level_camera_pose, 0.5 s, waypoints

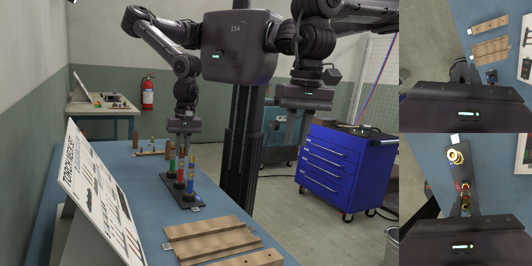R -37 295 856, 0 100 0, -96 0 -28, 18. L 227 148 570, 0 100 0, -100 0 -3, 20. Base. Camera 434, 2 25 97, 100 -8 0
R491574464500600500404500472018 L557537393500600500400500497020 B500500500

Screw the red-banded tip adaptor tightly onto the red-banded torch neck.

R491574464500600500435500576000
